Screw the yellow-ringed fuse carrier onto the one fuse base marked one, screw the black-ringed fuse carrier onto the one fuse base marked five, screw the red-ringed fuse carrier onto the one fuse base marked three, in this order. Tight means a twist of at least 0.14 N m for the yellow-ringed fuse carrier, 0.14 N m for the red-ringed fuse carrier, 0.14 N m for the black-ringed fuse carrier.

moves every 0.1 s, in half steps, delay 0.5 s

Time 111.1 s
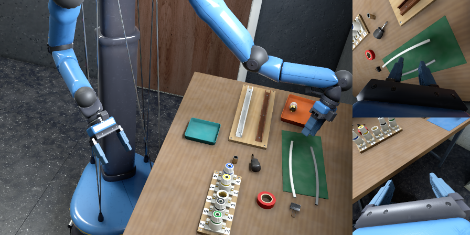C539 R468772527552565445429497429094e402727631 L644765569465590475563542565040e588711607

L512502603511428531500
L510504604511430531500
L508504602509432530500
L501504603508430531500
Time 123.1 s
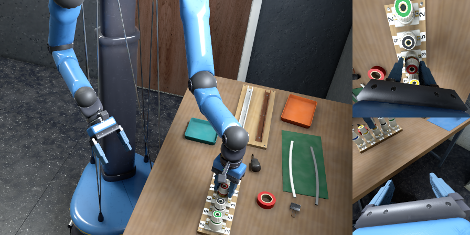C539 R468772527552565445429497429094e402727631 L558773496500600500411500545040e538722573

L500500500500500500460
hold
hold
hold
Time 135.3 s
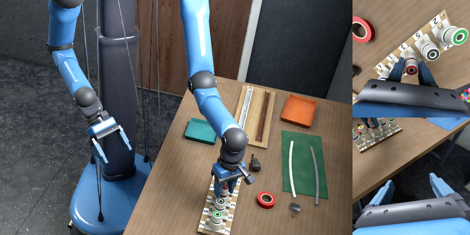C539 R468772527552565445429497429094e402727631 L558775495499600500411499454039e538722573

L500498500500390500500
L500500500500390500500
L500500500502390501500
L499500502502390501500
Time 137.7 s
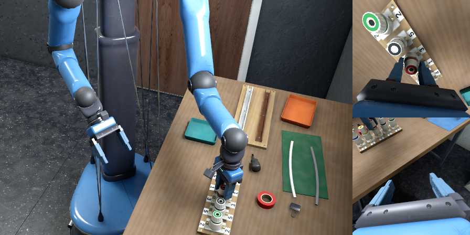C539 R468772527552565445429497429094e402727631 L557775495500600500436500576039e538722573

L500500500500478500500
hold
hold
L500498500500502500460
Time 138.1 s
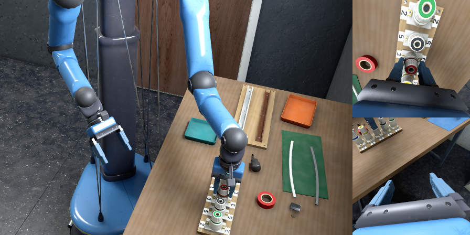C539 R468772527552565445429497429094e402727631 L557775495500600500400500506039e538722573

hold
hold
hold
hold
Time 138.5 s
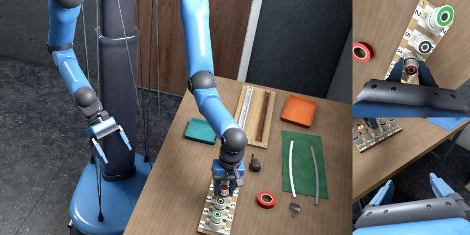C539 R468772527552565445429497429094e402727631 L557775495500600500400500496039e538722573

hold
L500500500500506500500
L500500500500546500500
L500500500500588500500
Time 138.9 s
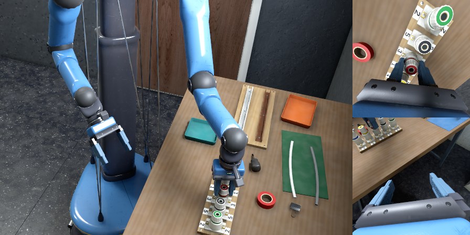C539 R468772527552565445429497429094e402727631 L557775495500600500400500496033e538722573

L500500500500606500500
L500500500500610500500
L500500500500610500500
L500500500498610499500
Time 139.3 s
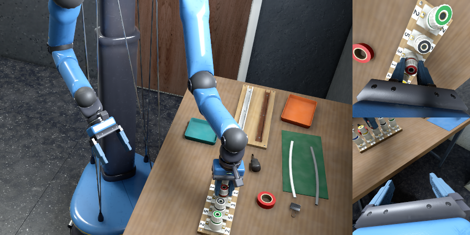C539 R468772527552565445429497429094e402727631 L557775495500600500401500511032e538722573

L500500500498610499500
L500500500498610499500
L500500500498610499500
L500500500500610500500
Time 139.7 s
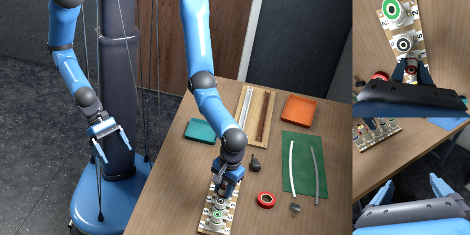C539 R468772527552565445429497429094e402727631 L557775495500600500440500580032e538722573

L500500500500610500500
L500500500498610499500
L500500500498610499500
L500500500500610500500
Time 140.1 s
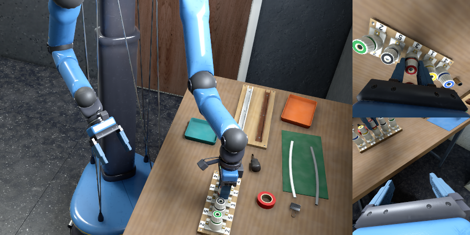C539 R468772527552565445429497429094e402727631 L557776495500600500520500598032e538722573

L500500500500610500500
L500500500500610500500
L500500500500610500500
L500500500500610500500
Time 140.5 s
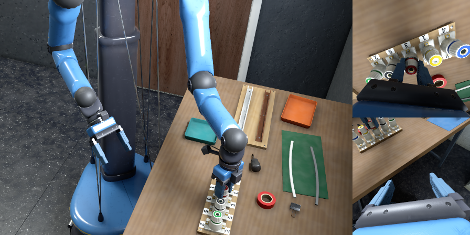C539 R468772527552565445429497429094e402727631 L557776495500600499586500551032e538722573

L500500500500610500500
L500500500498610499500
L500500500498610499500
L500500500500610500500
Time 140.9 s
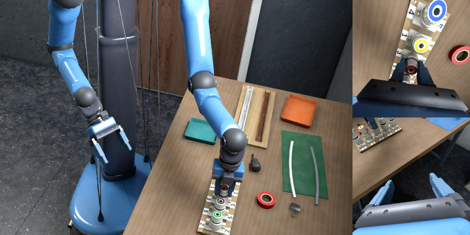C539 R468772527552565445429497429094e402727631 L557776495499600500595500470032e538722573

L500500500500610500500
L500500500498610499500
L500500500498610499500
L500500500500610500500
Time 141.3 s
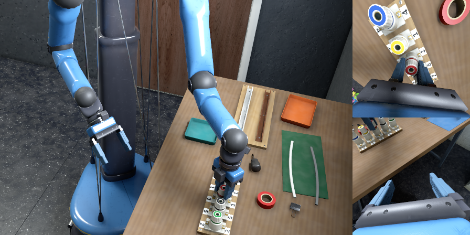C539 R468772527552565445429497429094e402727631 L557776495499600500542500409032e538722573

L500500500500610500500
L500500500498602499500
L500500500500564500500
hold
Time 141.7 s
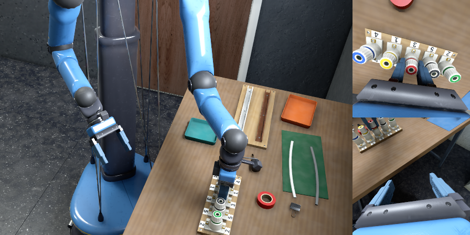C539 R468772527552565445429497429094e402727631 L557776495500600500460500408032e538722573

hold
hold
L500500500500500500510
L500500500500500500507
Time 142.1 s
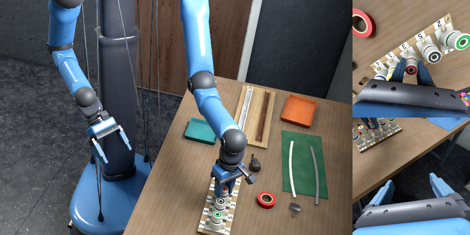C539 R468772527552565445429497429094e402727631 L557776495500600500411500454032e538722572

hold
hold
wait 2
L500498500500476500500
L500498500500432500500
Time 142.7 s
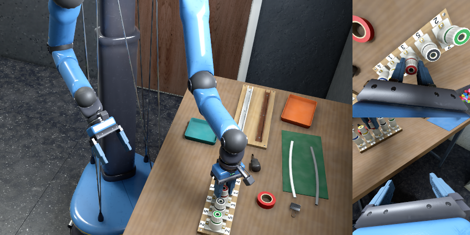C539 R468772527552565445429497429094e402727631 L557776495500600501410500455040e538722572

L500500500500400500500
L502500501500392500500
L502500501500392500500
L500500500500390500500
L497500501500390500500
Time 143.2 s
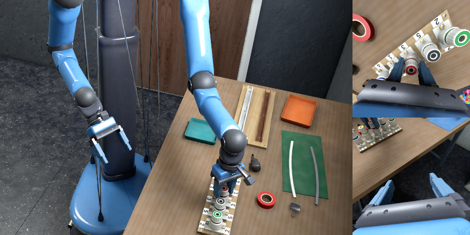C539 R468772527552565445429497429094e402727631 L557776495500600500418500443039e538722572

L499500502500392500500
L500498500500390500500
L500498500500390500500
L500500500500390500500
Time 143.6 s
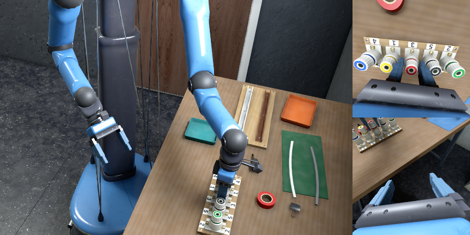C539 R468772527552565445429497429094e402727631 L558776495500600500486500401039e538722572

L500500500500392500500
L500500500500392500500
L500500500499390502500
L500500500499390502500
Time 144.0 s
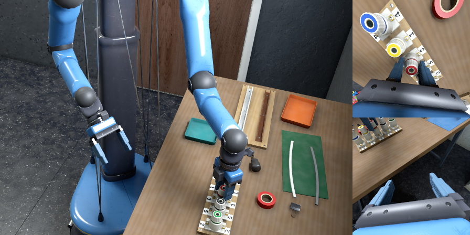C539 R468772527552565445429497429094e402727631 L558776495500600500564500423039e538722573

L500498500500392500500
L500498500502392501500
L500500500502390501500
L500500500500390500500
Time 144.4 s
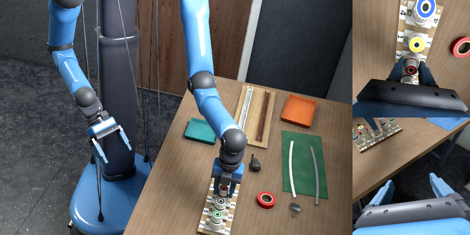C539 R468772527552565445429497429094e402727631 L557776495500600500600500495039e538722573

L500500500500392500500
L500500500500392500500
L500498500500390500500
L500498500500390500500
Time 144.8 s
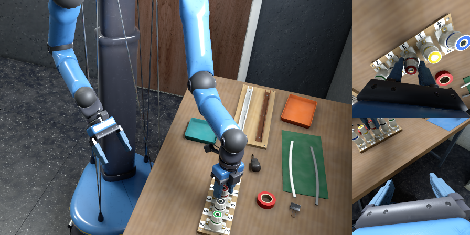C539 R468772527552565445429497429094e402727631 L558776495500600500571500570039e538722573

L500500500500390500500
L499500502500390500500
L499500502500392500500
L500500500500392500500
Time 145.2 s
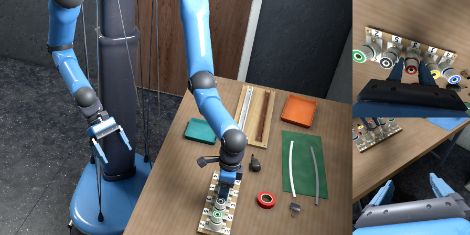C539 R468772527552565445429497429094e402727631 L558776495500600500496500600039e538722573

L500500500500390500500
L500498500500416500500
L500498500500460500500
hold
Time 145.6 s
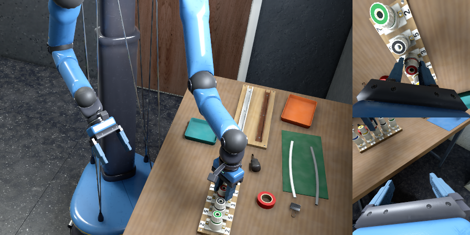C539 R468772527552565445429497429094e402727631 L557776495500600500423500564039e538722573

hold
L500500500500502500460
hold
L500500500500500500500
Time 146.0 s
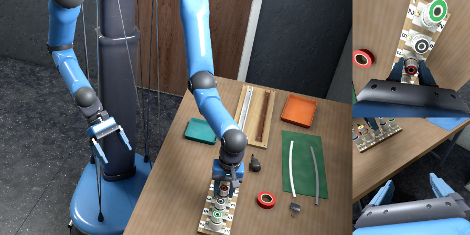C539 R468772527552565445429497429094e402727631 L557776495500600500400500501039e538722572

hold
hold
hold
L502500501500508500500
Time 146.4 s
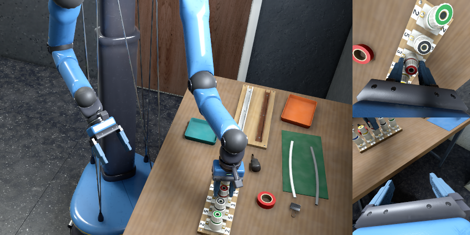C539 R468772527552565445429497429094e402727631 L557776495500600500400500500039e538722572

L502500501500546500500
L501500503500588500500
L502500501500606500500
L502498501500610500500
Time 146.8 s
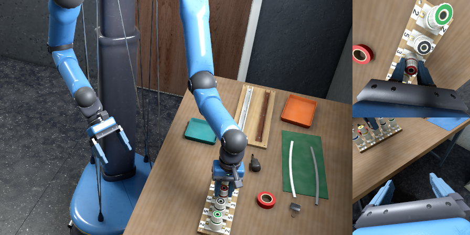C539 R468772527552565445429497429094e402727631 L557776495500600500400500500032e538722572

L502498501500610500500
L502498501500610500500
L502498501500610500500
L502498501500610500500
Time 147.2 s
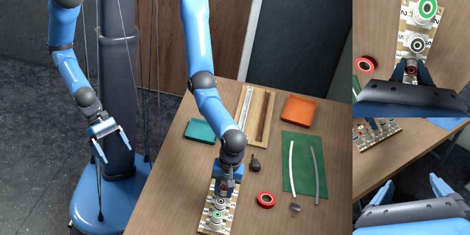C539 R468772527552565445429497429094e402727631 L557776495500600500410500543032e538722572

L502498501500610500500
L502498501500610500500
L502498501500610500500
L502498501500610500500
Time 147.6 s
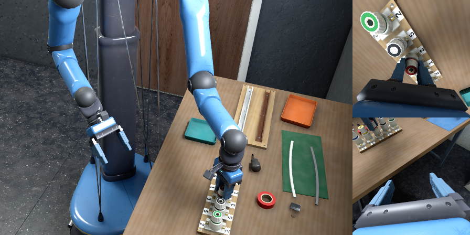C539 R468772527552565445429497429094e402727631 L557776495500600500472500596032e538722573

L502498501500610500500
L502496501500610500500
L500496500500610500500
L500496500500610500500
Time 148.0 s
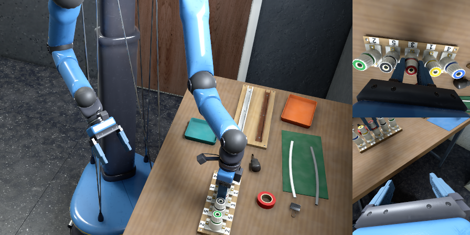C539 R468772527552565445429497429094e402727631 L557777495500600500552500585032e538722573

L500496500500610500500
L500496500500610500500
L500496500500610500500
L500496500500610500500
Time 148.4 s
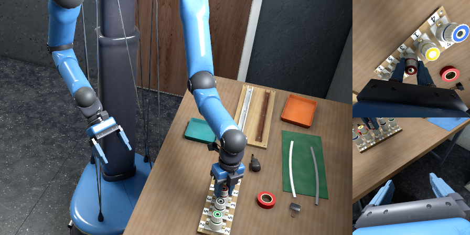C539 R468772527552565445429497429094e402727631 L557777495500600500598500518032e537722573

L500496500500610500500
L500496500500610500500
L500496500500610500500
L500496500500610500500
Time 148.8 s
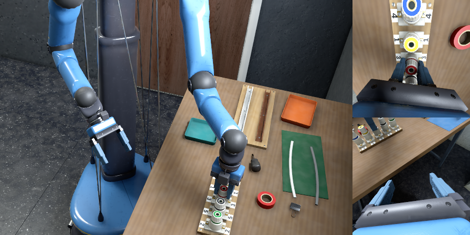C539 R468772527552565445429497429094e402727631 L557777495500600500580500439032e538722573

L500498500500612500500
L499498502500606500500
L499498502500578500500
L499498502500546500500
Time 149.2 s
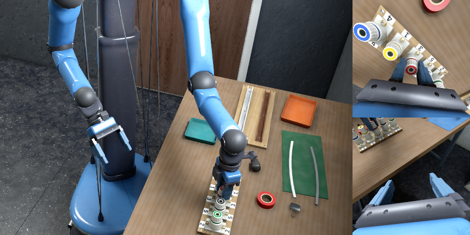C539 R468772527552565445429497429094e402727631 L558777495500600500509500400032e538722573

L499500502500520500500
L500500500500506500500
hold
hold
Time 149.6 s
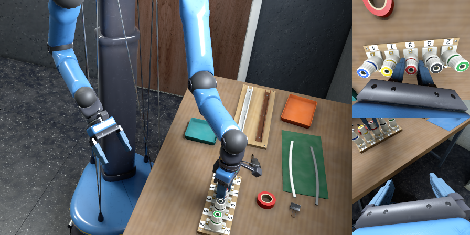C539 R468772527552565445429497429094e402727631 L558776495500600500436500423033e538722573

L500500500500500500510
L500500500500500500508
hold
hold
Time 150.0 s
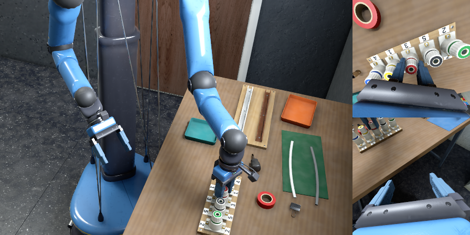C539 R468772527552565445429497429094e402727631 L557776495500600500426500433032e538722572

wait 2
L500476500497500501500
L500434500496500500500
L502420501489500498500
L500438500480500494500
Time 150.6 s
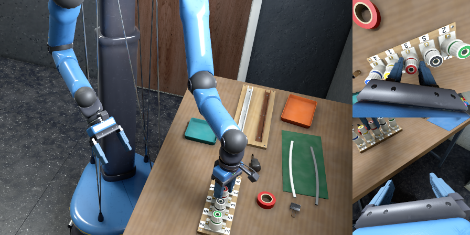C539 R468772527552565445429497429094e402727631 L557776495500600500426500433040e538722572

L500456500472500492500
L500460500468500491500
L500462500465500492500
L501462498465500492500
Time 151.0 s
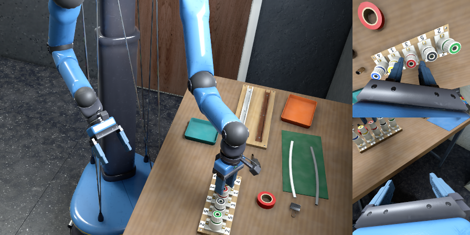C539 R468772527552565445429497429094e402727631 L558765495501600495426498433040e537723574

L501468498474500493500
L500484500
hold
hold
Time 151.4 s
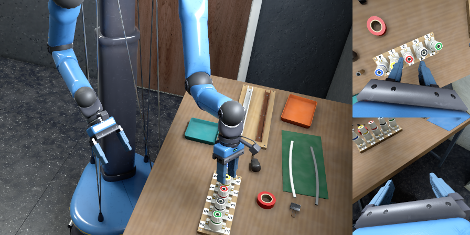C539 R468772527552565445429497429094e402727631 L558756495507596472426487435040e535729583

hold
hold
hold
hold
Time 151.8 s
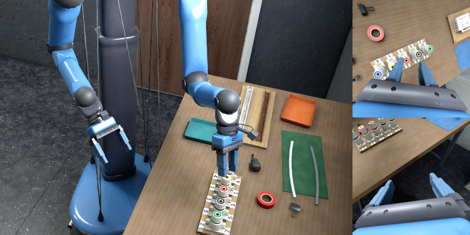C539 R468772527552565445429497429094e402727631 L558752495510592461425482436040e534732588

hold
hold
hold
hold
hold
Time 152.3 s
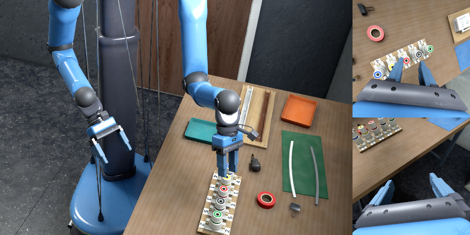C539 R468772527552565445429497429094e402727631 L558752495510592461425482436040e534732588

hold
hold
hold
hold
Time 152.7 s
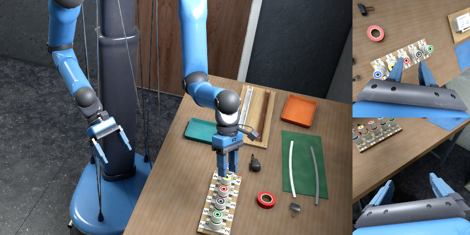C539 R468772527552565445429497429094e402727631 L558752495510592461425482436040e534732588

hold
hold
hold
hold
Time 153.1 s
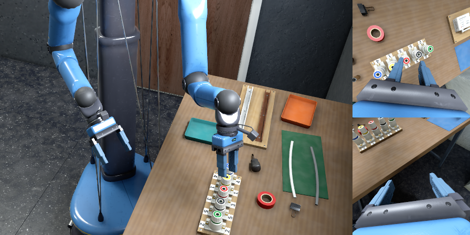C539 R468772527552565445429497429094e402727631 L558752495510592461425482436040e534732588

done
